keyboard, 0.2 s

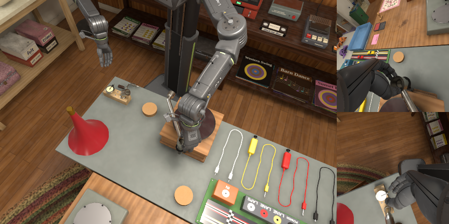R -314 817 778, 1 67 -74, -1 74 67, 19, tips 12 23 105, 18 55 106, 3 55 105, -10 55 102, -23 57 92. L 80 757 330, -15 93 34, -29 -37 88, 25, tips 11 -20 104, 20 -57 104, 4 -57 104, -9 -37 47, -18 -35 43. Base. Camera 989, 3 85 52, 100 -3 0

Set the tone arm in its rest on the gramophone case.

L> f1 w1 k2 l1 x15
